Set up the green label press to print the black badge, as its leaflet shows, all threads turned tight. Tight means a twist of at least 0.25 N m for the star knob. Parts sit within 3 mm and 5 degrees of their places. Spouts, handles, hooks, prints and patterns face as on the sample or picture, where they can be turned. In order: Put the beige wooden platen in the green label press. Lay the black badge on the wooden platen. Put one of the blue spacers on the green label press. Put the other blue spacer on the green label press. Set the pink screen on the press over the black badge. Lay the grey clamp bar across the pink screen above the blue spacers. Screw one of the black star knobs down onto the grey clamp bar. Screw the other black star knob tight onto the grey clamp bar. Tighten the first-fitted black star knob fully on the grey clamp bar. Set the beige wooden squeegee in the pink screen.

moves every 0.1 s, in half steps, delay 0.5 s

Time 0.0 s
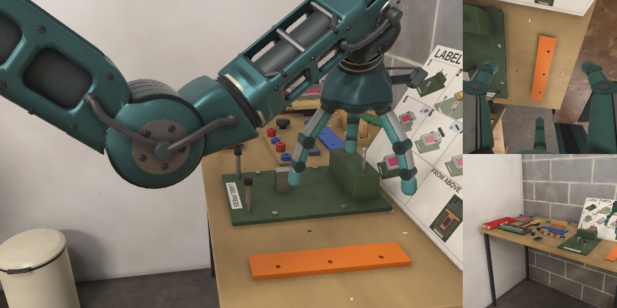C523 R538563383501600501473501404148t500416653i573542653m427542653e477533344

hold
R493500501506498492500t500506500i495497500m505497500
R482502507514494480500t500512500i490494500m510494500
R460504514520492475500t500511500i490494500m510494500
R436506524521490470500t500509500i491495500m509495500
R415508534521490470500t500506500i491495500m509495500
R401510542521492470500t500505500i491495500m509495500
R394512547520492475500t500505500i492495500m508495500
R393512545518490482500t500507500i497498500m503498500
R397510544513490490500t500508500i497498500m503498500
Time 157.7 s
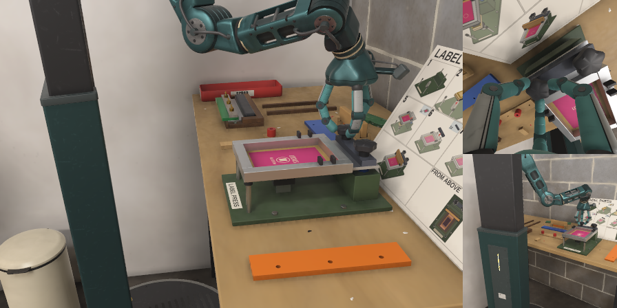C523 R555571450499600500416499446036t500472652i521512652m477513652e485524477

R506500435500474500500t500498500i504503501m497502501
R506504438500474500500
R504508445500474500500
R503514463500474500500
R503520480500472500500
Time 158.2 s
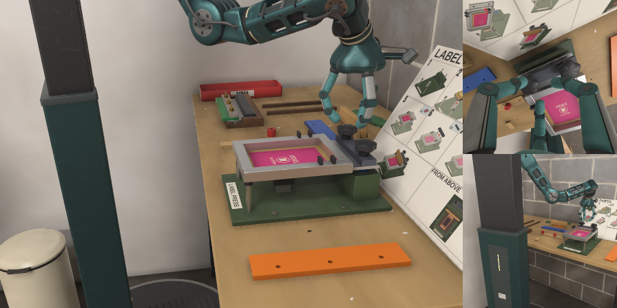C523 R556565443500600499427500431048t500466652i527516652m472516652e490519471

R500526492500472500500
R500526497500474500500
R500522500500474500500
R501516501500476500500
R500508500500484500500
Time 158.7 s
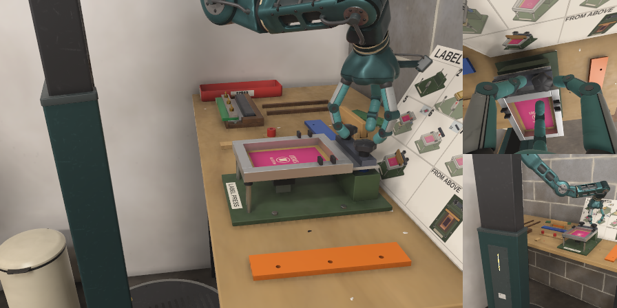C523 R557567430500600500446500416053t500465652i530517652m470517653e498508459

hold
R500500500
hold
hold
Rt500503500i498499500m503498500
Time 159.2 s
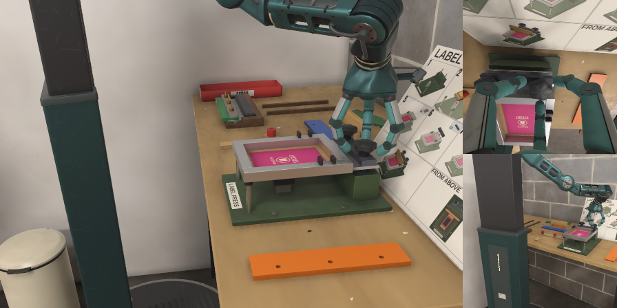C523 R558573429500600500466500406053t500465652i530517652m470517653e503501455

R501502501t500505500i496498500m505497500
Rm505497500
R500500500500498500500t500505500i496498500m505497500
Rt500505500i496498500m505497500
Rt500505500i496498500m505497500
Rt500505500i496498500m501499499
Rt500501500i499500500m502499499
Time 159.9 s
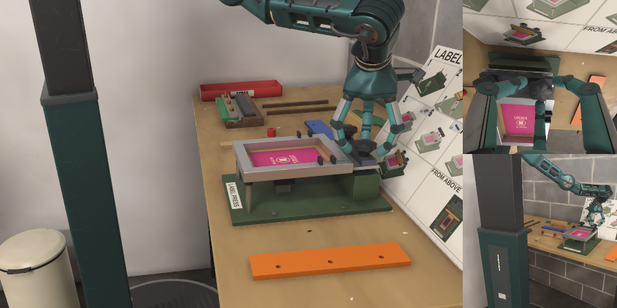C523 R558573429500600500467500405046t500469652i528516652m473516653e503500454

Rt500508496i489494495m513492494
Rt500515493i480489490m522487489
Rt500516493i479488489m523487488
hold
Rt500517492i477487487m525486486
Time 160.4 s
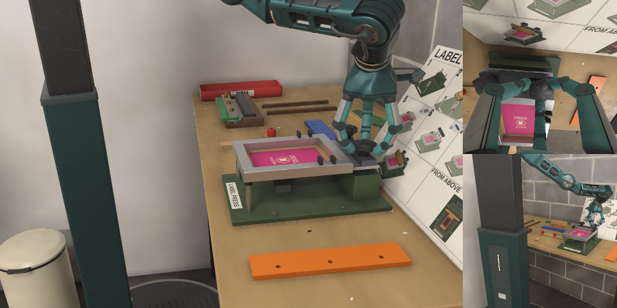C523 R558573429500600500468500405036t500474653i524514653m477513653e504499454

Rt500519491i474485485m527484484
Rt500521489i472484483m530483481
R501496499
Rt500521490
Rt500518492i475486486m527485485
Rt500519491i473485484m528484483
Rt500521490i472484483m530483481
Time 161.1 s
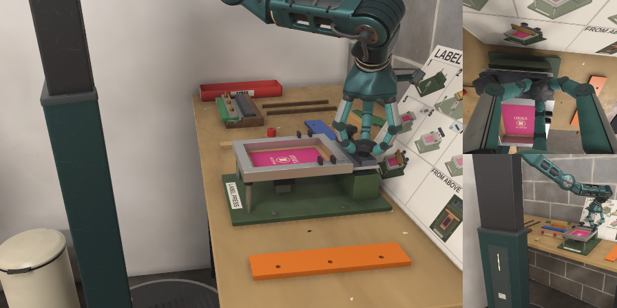C523 R558573429500600500468500405033t500477651i522513652m478512652e504499454

R501498499499520499500
R501498499499554499500
R501498499500578500500
R501498499500588500500
R501498499500590500500
R501498499499590499500t500518491i474486485m527485484
R500498497499588499500t500513494i480489489m522488488
R500498497499588499500i480490489m522488488
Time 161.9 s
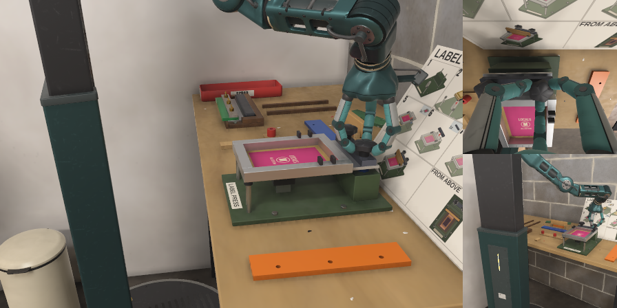C523 R558573429500600500453499412032t500477651i522513652m478512652e500504456

R500498497499590499500t500516493i477488488m525486486
R500498497499588499500t500515494i478489489m524487488
R501496499499570499500t500514494i479490490m522488488
R501496499500536500500t500516493i476488488m525486486
R500498500500512500500t500518492i473486485m528485484
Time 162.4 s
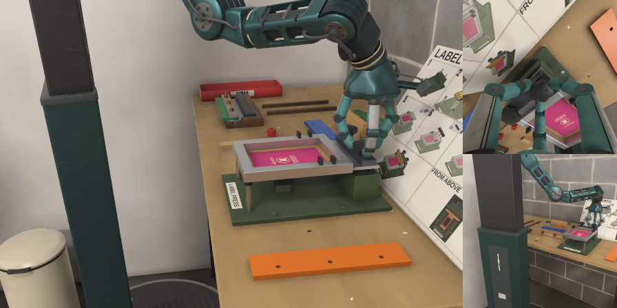C523 R558573429499600500402499478033t500477651i522513652m478513652e490518468

R499498499500502500500t500519490i470485482m531483481
Ri470485482m531483481
Rt500510496i484492493m517491493
R496496499t500499500i500500501m500500501
R494496500500482500500i501500500m499500500
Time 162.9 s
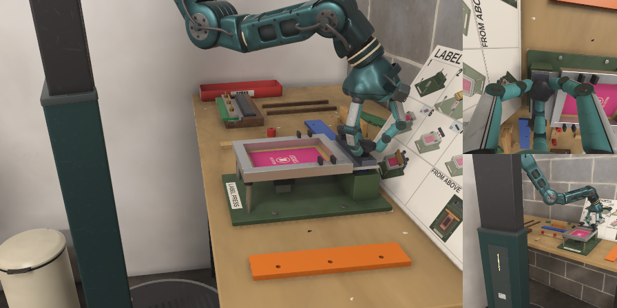C523 R558573429500600500405500533032t500478651i523513652m478513652e488521473

R494498500500448500500t500499500i501501500m499500500
R497500500500422500500t500499500i502501500m499500499
R497502500501412501500t500499500i503502500m499500499
R499502501501410501500t500491500i507504500m493504499
R499500501500410500500t500490499
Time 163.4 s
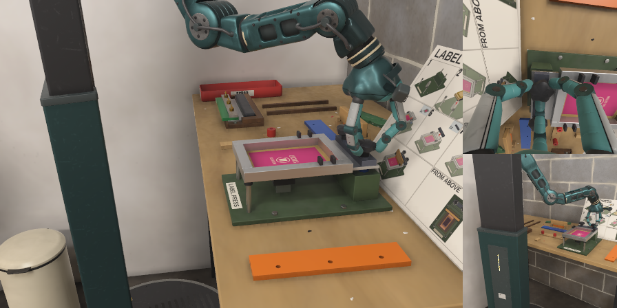C523 R558573429500600500406500533034t500477652i523513653m477513653e488521473

R501498501501410499500t500491500i504502500m495503500
R500498500500412500500t500497501
R500500500500412500500t500500501
R500500500501412501500
R501498501503430500500t500501500
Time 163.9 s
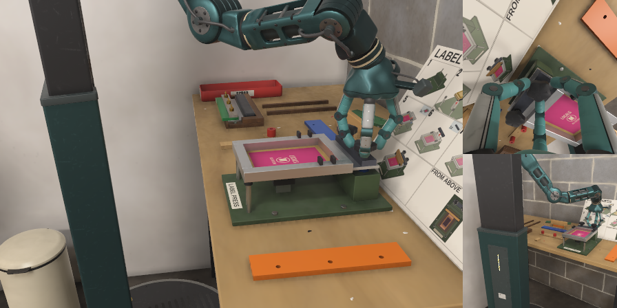C523 R558573428499600500404499471043t500471652i527515653m474515653e491517466

R501498501500464500500
R499500501500490500500
hold
hold
R500502500500500500500t500505500i495497500m505497500
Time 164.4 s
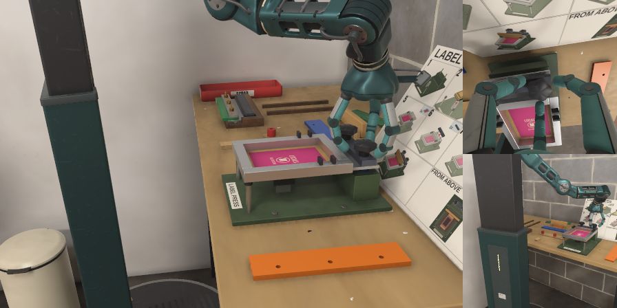C523 R557573428500600499453499412054t500464653i530518653m469518653e500504456

R501502499
Rt500506500i495497500m505497500
Rt500505500i495497500m505497500
Rt500505500i495497500m505497500
Rt500506500i495497500m505497500
